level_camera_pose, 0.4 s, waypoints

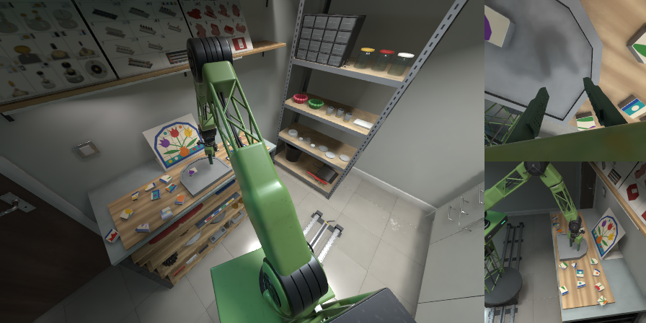R -206 779 805, 0 100 0, 7 0 100, 63. Base. Camera 1740, 0 70 71, 100 0 0
R449695451500600500507500600063 B500500500

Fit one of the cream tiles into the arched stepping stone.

R474697468501600500510500600063
